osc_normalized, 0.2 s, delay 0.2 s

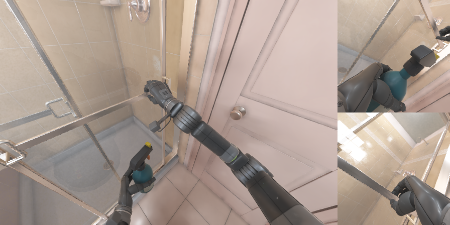R 609 6 240, 75 43 -51, 44 26 86, 12, tips 10 38 121, 15 63 125, 3 65 126, -14 67 122, -28 60 109. L 407 42 -20, 61 -77 -19, -78 -62 -2, 75, tips 15 5 124, 21 -84 125, 4 -85 126, -13 -88 122, -28 -87 109. Base. Head -9 29. Camera 174 -15 487, 77 -13 -63, -15 -99 3

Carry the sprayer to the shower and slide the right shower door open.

[-0.181, 0.234, 0.000, 0.000, 0.000, 0.000, 1.00, 0.000, 0.000, 0.000, 0.000, 0.000, 0.000, 0.000, 0.000, 0.000, 0.000, 0.000, 0.000, 0.000, 0.000, 0.000, -0.001, 0.002, 0.001, 0.000, 0.000, 0.000, -0.24, 0.000, 0.000, 0.000, 0.000, 0.000, 0.000, 0.000, 0.000, 0.000, 0.000, 0.000, 0.000, 0.000, 0.000, 0.000, 0.002, -0.002, -0.001, 0.000, 0.000]
